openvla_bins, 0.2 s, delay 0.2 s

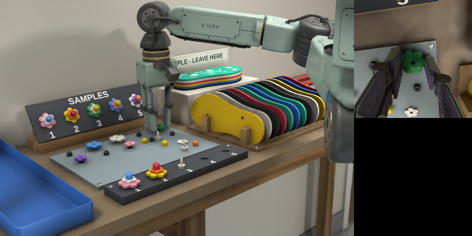R -44 6 1122, 3 95 30, 85 -18 50, 31. Base. Camera 357, -3 -96 -29

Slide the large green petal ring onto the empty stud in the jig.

129 120 119 128 131 129 54 128 128 128
